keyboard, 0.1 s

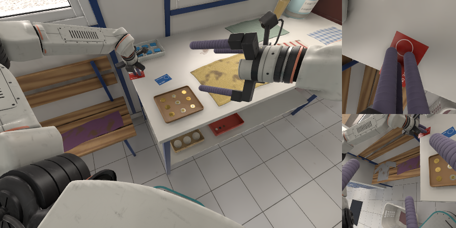R 90 236 320, -73 38 56, 61 0 79, 116. L -190 553 656, 4 94 34, 81 17 -57, 14. Camera 569, 0 83 56, 100 0 0

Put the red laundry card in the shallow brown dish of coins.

-
